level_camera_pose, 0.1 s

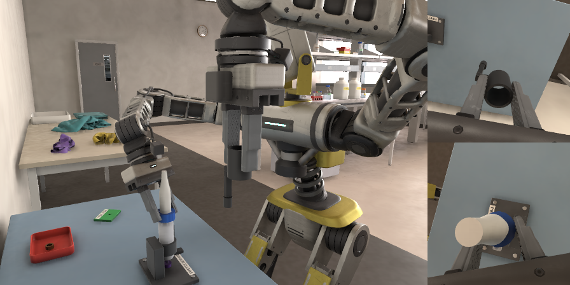R -112 298 649, 40 87 -30, -60 0 -80, 42. L 36 104 397, 0 100 0, 49 0 -87, 32. Base. Camera 1208, 0 20 98, 100 0 0
R472575412540587470440500420042 L509526349500600500549500413032 B500500500

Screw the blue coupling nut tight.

R472575412525587457414500448030 L509526349500600500549500413019
